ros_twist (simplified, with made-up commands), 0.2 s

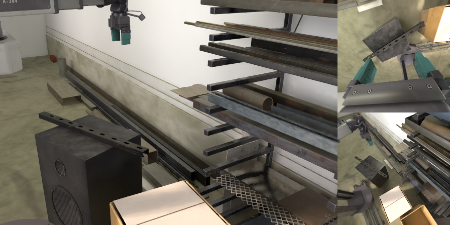R 602 175 1012, 0 0 -100, 0 -100 0, 94. Camera 4 -1178 1256, 49 79 -37, 85 -53 1

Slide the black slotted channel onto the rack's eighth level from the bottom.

twist: {linear: {x: 0.000, y: -0.001, z: -0.063}, angular: {x: 0.00, y: 0.00, z: 0.00}}
gripper: {position: 0.094}
